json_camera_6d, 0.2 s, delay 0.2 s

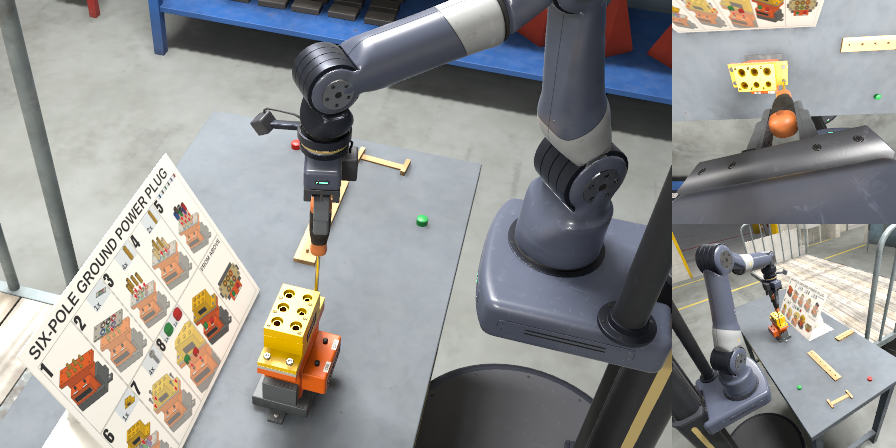R -20 -11 1157, -4 74 67, 2 -67 74, 31. Base. Camera 1893, 4 -74 -68
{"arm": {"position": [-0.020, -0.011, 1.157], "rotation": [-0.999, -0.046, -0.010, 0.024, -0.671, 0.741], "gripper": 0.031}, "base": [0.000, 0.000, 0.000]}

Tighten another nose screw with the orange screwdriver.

{"arm": {"position": [-0.023, -0.008, 1.156], "rotation": [-0.543, -0.583, 0.604, 0.838, -0.340, 0.426], "gripper": 0.021}, "base": [0.000, 0.000, 0.000]}
